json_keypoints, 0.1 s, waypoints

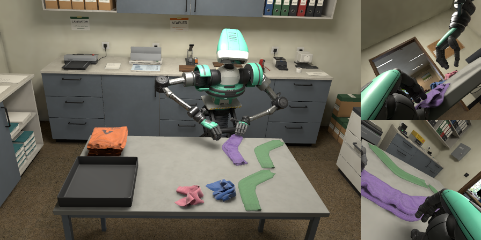R 490 -228 55, 28 25 -93, 68 63 38, 20, tips 15 29 124, 21 65 125, 4 65 125, -13 65 122, -28 68 110. L 410 -44 13, 68 -51 -53, -42 31 -85, 12, tips 15 -34 123, 21 -60 125, 4 -63 125, -13 -61 122, -27 -63 109. Base. Camera 2092 -903 1012, -87 23 -44, 25 97 3
{"right": {"points": [456.5, -258.8, 166.3, 476.3, -241.1, 47.5, 503.8, -215.6, 62.8], "thumb": [15.2, 29.4, 124.1], "index": [20.9, 64.8, 125.3], "middle": [4.1, 64.9, 125.3], "ring": [-12.5, 65.0, 121.8], "little": [-27.9, 67.6, 109.5]}, "left": {"points": [328.5, 17.6, 76.7, 402.9, -39.1, -0.2, 416.6, -49.1, 27.1], "thumb": [15.3, -34.5, 123.3], "index": [20.9, -60.3, 124.8], "middle": [4.0, -62.9, 124.9], "ring": [-12.6, -60.8, 121.8], "little": [-27.5, -63.0, 109.3]}, "base": [0.0, 0.0, 0.000]}

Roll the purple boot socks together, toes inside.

{"right": {"points": [456.6, -258.8, 166.7, 476.0, -241.2, 47.8, 504.0, -215.8, 63.1], "thumb": [15.2, 30.4, 123.6], "index": [20.9, 65.3, 124.8], "middle": [4.0, 65.1, 125.0], "ring": [-12.4, 65.7, 121.3], "little": [-27.8, 68.3, 109.5]}, "left": {"points": [327.5, 18.4, 75.8, 402.8, -38.7, 0.2, 416.0, -48.4, 27.2], "thumb": [15.3, -35.2, 123.5], "index": [20.9, -60.6, 124.8], "middle": [4.0, -62.8, 125.9], "ring": [-12.6, -57.7, 121.8], "little": [-27.6, -59.0, 109.3]}, "base": [0.7, -0.1, 0.000]}
